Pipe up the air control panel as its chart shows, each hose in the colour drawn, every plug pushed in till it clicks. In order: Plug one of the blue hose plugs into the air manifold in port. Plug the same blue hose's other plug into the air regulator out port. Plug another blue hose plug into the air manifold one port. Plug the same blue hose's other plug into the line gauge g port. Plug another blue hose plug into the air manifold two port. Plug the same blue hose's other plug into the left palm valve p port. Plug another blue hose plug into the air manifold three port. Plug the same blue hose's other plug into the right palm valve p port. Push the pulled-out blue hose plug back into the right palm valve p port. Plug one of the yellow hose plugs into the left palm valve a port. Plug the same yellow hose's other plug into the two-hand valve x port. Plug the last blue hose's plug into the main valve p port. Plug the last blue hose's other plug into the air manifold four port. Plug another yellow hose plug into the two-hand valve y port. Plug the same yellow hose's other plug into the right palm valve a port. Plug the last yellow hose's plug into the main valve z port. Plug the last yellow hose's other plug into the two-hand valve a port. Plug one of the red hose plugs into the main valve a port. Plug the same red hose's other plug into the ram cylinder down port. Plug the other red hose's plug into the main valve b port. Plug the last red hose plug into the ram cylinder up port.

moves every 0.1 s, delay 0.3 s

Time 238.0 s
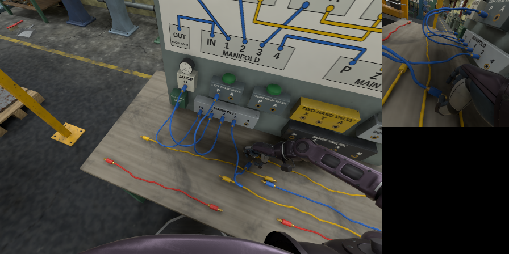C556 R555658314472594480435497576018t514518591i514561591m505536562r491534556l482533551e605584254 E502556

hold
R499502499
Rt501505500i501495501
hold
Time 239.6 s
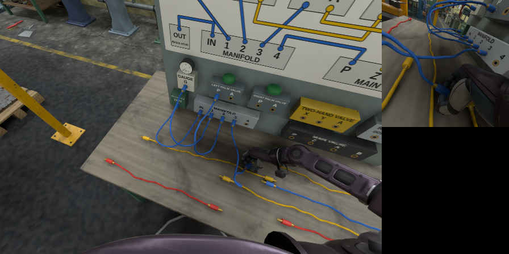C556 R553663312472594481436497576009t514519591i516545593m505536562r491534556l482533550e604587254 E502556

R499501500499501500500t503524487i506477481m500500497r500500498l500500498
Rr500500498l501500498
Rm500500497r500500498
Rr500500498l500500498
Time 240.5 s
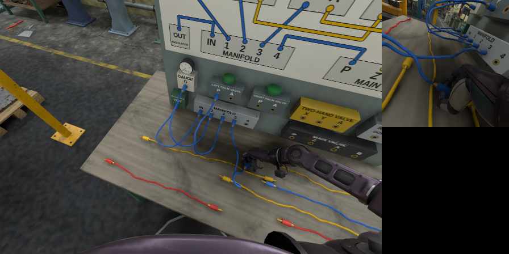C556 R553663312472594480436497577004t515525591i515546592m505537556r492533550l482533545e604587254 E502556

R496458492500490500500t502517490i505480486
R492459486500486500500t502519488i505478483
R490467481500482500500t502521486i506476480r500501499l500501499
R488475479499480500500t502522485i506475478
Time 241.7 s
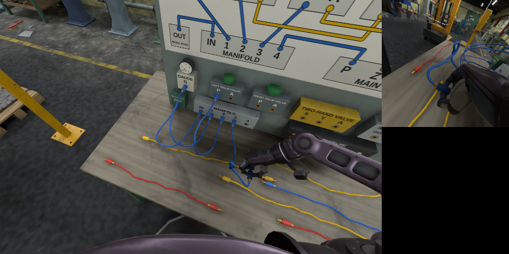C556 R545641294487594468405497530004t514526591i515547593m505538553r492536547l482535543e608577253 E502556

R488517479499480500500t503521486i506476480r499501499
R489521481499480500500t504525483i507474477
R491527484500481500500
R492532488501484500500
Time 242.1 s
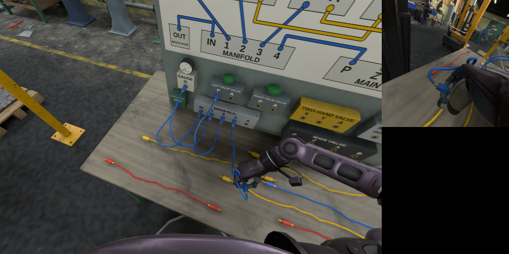C556 R540646285497594466400497502004t514526591i515547593m505538553r492536547l482535543e606581256 E502556

R495532492501490499500
R497527495501495499500
R499516497
hold
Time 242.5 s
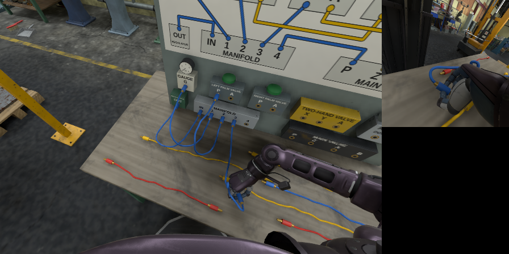C556 R537657280504594466402497479004t515526591i515547593m506538553r491536547l482535543e601589259 E502556

hold
hold
hold
hold
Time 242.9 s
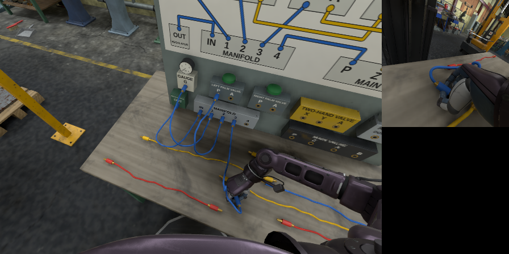C556 R537662279505594466403497477004t515526591i515547593m506538553r491536547l482535543e598593260 E502556

R499500499500500500500
hold
hold
hold
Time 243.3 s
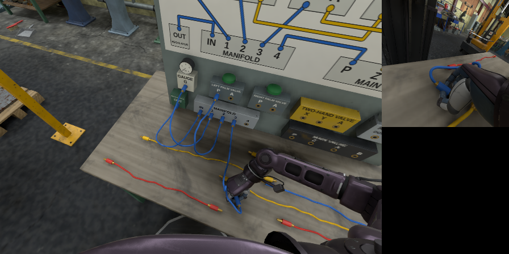C556 R537662279505594466403497477004t515526591i515547593m506538553r491536547l482535543e598593260 E502556

hold
hold
hold
hold
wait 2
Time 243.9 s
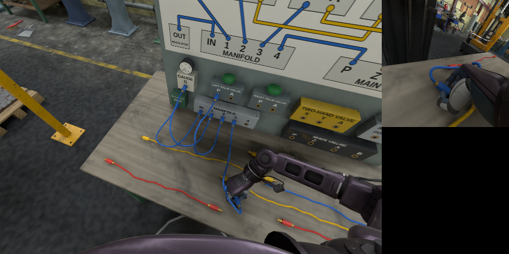C556 R537662279505594466403497477004t515526591i515547593m506538553r491536547l482535543e598593260 E502556

hold
hold
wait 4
R499499500501493500500
R500499501502487500500
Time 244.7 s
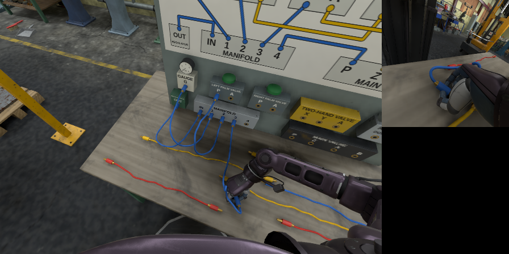C556 R537662279505594466403497477004t515526591i515547593m506538553r491536547l482535543e598593260 E502556

R500500501502484500500
R500500501502483500500e494499515
R499500500502483500500e494496518
R499499501502484500500t503524485i507475479e495494518
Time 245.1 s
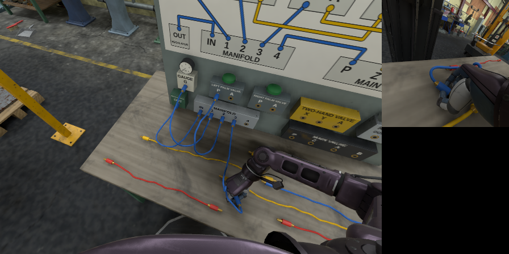C556 R537662279508594467406497466003t515526591i515547593m506538553r491536547l482535543e596594262 E502556

R499499500502489500500t502518489i505481485m500500502r500500501l500500501
Rt499504497i501498495m500499506r501498505l501499503
Rt498494500i499511498r501498507l501498506
Rt497491502i498513499m500500506r500498506l500499504
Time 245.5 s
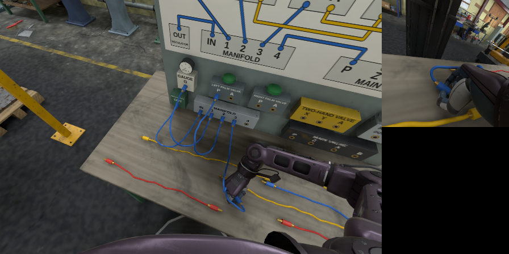C556 R537662280514595472415497447004t516526591i515547593m506538553r491536547l482535543e594593268 E502556

Rt498490502i499512500m499500506
Rt499495500i499508499r500500502l500500501
Rt500499499i500502500m500500502l501499502
R500498500t500502499i500498500m500500499r500500501
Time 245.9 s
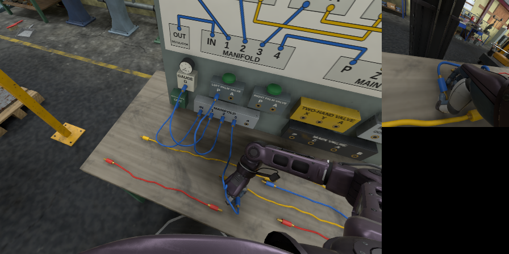C556 R538662280515595472417497445016t514520591i514559592m506537560r492534554l482533548e593593270 E502556

R501485501500501500500e507486504
R503470502500504500500i500498500e513474506
R506461505499509500500e518467502
R509462507497514500500
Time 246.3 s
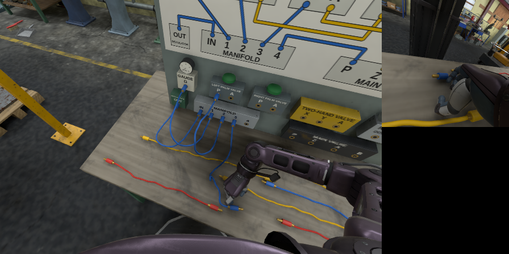C556 R538662280515595473417497445019t514518591i514562591m505537563r492534555l482532550e594592269 E502556

R509467507497518500500
R507473505497520499500
R505478503497520499500
R503481503496519500500
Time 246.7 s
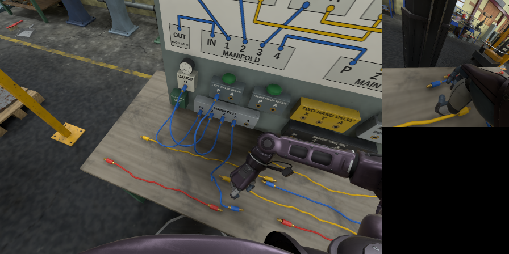C556 R541647282511595469410496457018t514518591i514561591m505536562r492534555l482532550e600582270 E502556

R502482502496520500500
R502482502497520500500
R502483501497520499500
R502483501497520499500
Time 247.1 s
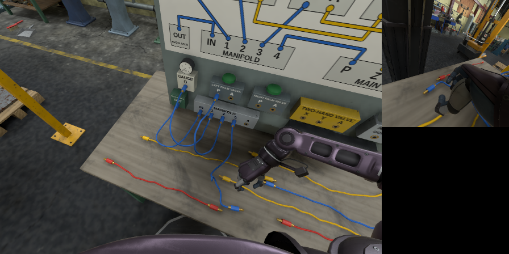C556 R542638284502593463402496483018t514518591i514561591m505536562r492534555l482532550e606575263 E502556

R502483502497520500500
R502484501497518500500
R501490501498512500500
R499496500
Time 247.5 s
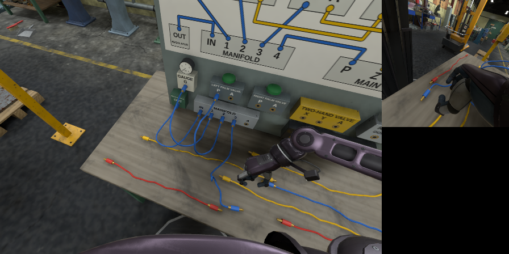C556 R543631284493592460401497511018t514518591i514561591m505536562r492534555l482532550e610569256 E502556

hold
hold
hold
hold
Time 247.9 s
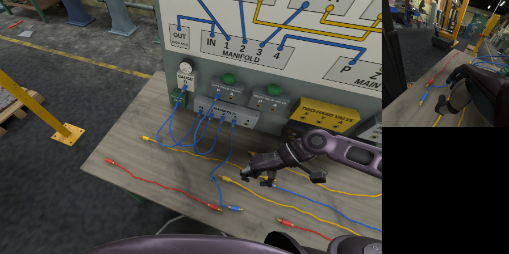C556 R544628285487591460403497525018t514518591i514561591m505536562r492534555l482532550e612565252 E502556

hold
R499501500
hold
hold
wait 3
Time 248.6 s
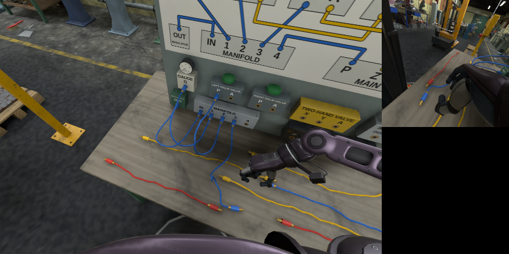C556 R544628284487591460403497525018t514518591i514561591m505536562r492534555l482532550e612565252 E502556

Re501493503
Re501489505
R499499500e500490506
Re500491505
Re500491505
Re499490507
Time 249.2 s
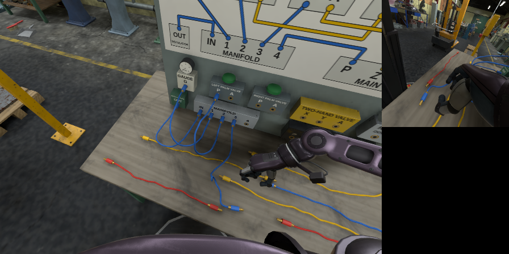C556 R544628284487591460403497525018t514518591i514561591m505536562r492534555l482532550e612563253 E502556

Re500489506
hold
Re500494503
R499500499
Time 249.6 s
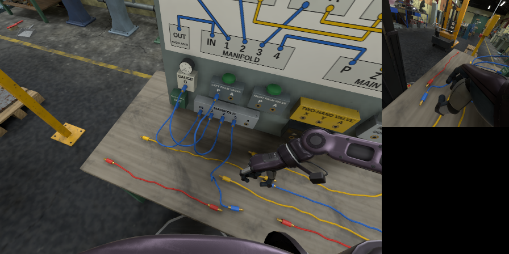C556 R544628284487591460403497525018t514518591i514561591m505536562r492534555l482532550e612560255 E502556

hold
hold
R495501499500492500500
R491503497500485500500
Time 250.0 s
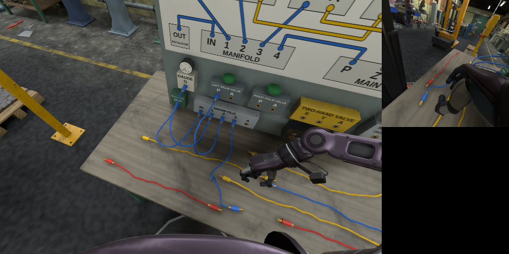C556 R544628284487591460403497525018t514518591i514561591m505536562r492534555l482532550e611557257 E502556

R488504497500481500500
R488504497501480500500
R488504497501480500500
R488504496501481500500
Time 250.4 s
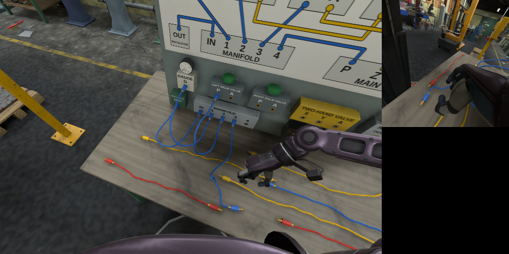C556 R542629284492591458401497512018t514518591i514561591m505536562r492534555l482532550e610557261 E502556

R488504496501481500500
R488504496501480500500e484502527
R488504496500480501500
R488503497500480501500
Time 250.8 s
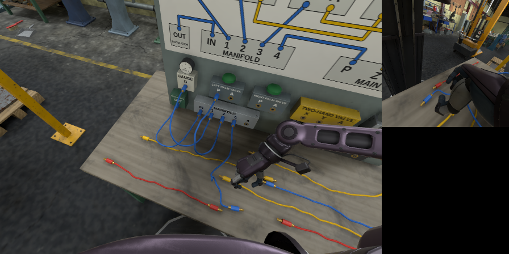C556 R538631282503591459401497485018t514518591i514561591m505536562r492534555l482532550e606559271 E502556

R488504496500481500500
R489504496501481500500
R489504496501481500500
R488503496501480500500
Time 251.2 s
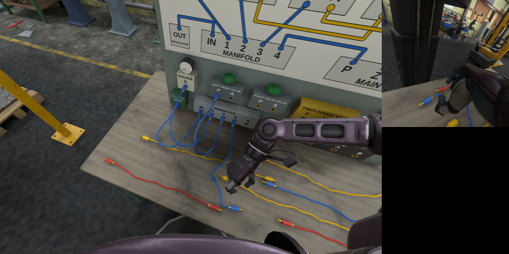C556 R534632281513591462409496458018t514518591i514561591m505536562r492534555l482532550e599561282 E502556

R488503496501480500500e476503522
R489504496501481500500e475502521
R489505496501481500500
R489505495500481500500
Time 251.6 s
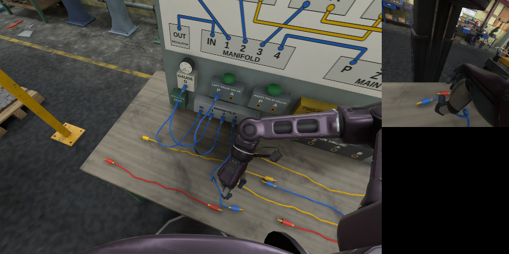C556 R530634280523592468424496435018t514518591i514561591m505536562r492534555l482532550e591563291 E502556

R490507495500481501500
R491510494501481501500
R494517492501482500500
R496523491501483500500
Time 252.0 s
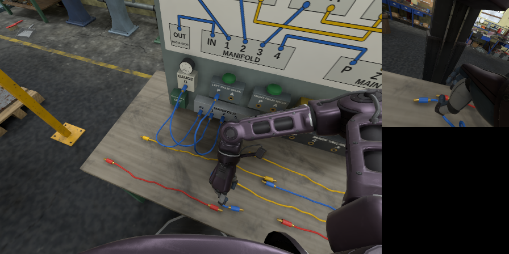C556 R526636278530592475443496418018t514518591i514561591m505536562r492534555l482532550e581565299 E502556

R499531490500484500500e478519506
R501534490501486500500e480520503
R501524493501491500500e487514501
R500510496e496505500
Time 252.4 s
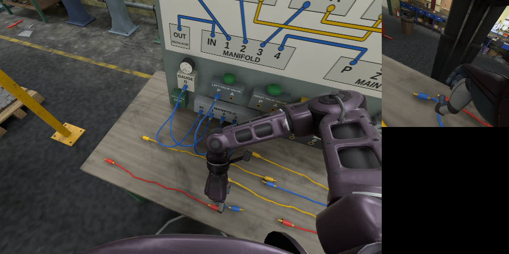C556 R525644276535592484465497406018t514518591i514561591m505536562r492534555l482532550e572570303 E502556

hold
hold
hold
R510508498
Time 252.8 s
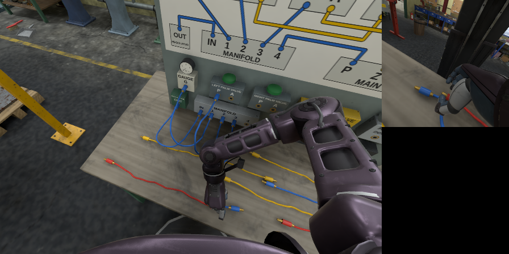C556 R525652274536593488476497403018t514518591i514561591m505536562r492534555l482532550e566575304 E502556

R520517496
R523521495500499500500
R519519496
R511517497
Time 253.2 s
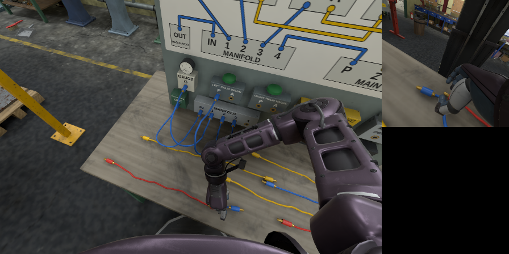C556 R528654273536593488475497403018t514518591i514561591m505536562r492534555l482532550e567576303 E502556

R505515498
R501509499
hold
hold
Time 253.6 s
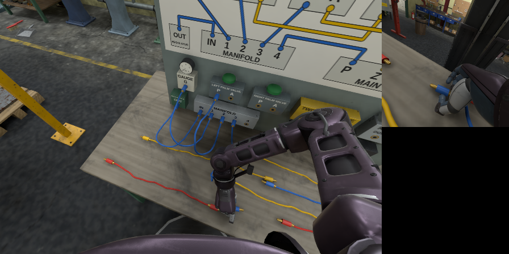C556 R534661272536593488476497403018t514518591i514561591m505536562r492534555l482532550e571579300 E502556

Rt500503500i500495500
hold
Rt500503500i500495500
Rt501503500i501495500
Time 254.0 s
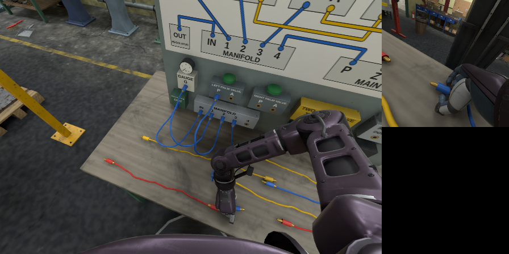C556 R535663272536593489476497403017t514519590i514560591m505536562r492534555l482532550e571581299 E502556

Ri501495500
Rt500499500i501495500
Rt499497500i500495500
Ri500495500
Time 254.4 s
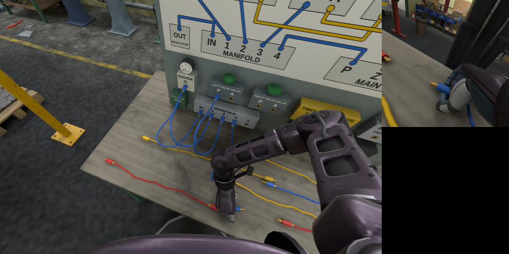C556 R535663272536593489476497403010t514523591i515554592m505536562r492534555l482532550e571581299 E502556

Ri501495500
Rt500499500i501495500
Ri500495500
Rt501510497i501493495m500500499r500500499
